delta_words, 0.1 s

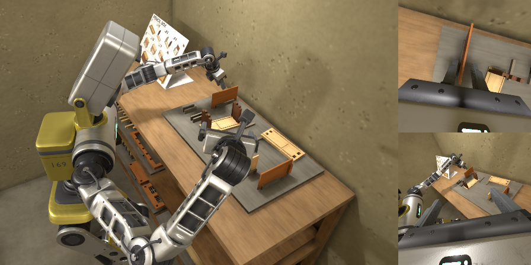R 96 532 624, 6 37 93, 99 11 -11, 110. L 150 867 1372, 38 89 24, 54 0 -84, 30. Base. Camera 1014, 3 65 76, 100 -5 0

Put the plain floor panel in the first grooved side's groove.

L right 4 down 7 away 2 B500500500
